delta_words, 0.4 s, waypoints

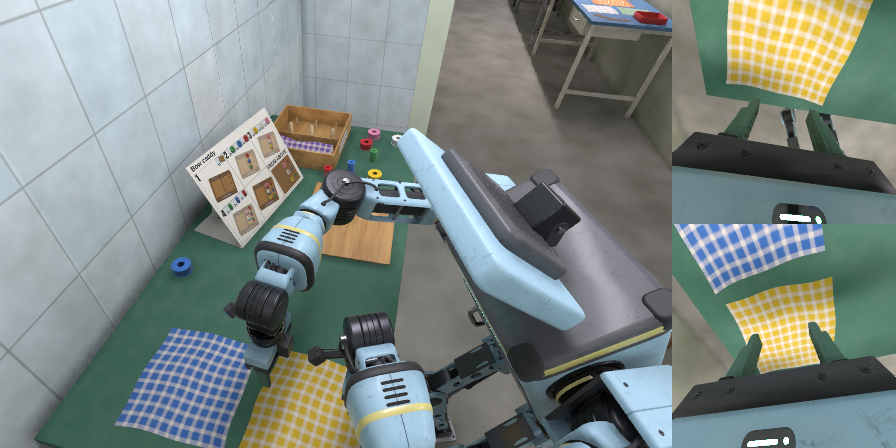R -106 763 385, 1 100 -1, 30 1 95, 66. L 67 764 331, -1 100 -1, 28 1 96, 66. Base. Camera 912, 2 68 73, 100 -3 0

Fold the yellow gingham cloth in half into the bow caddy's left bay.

R left 5 down 132 near 9 cw 1 L left 6 down 132 near 12 cw 1 B500500500
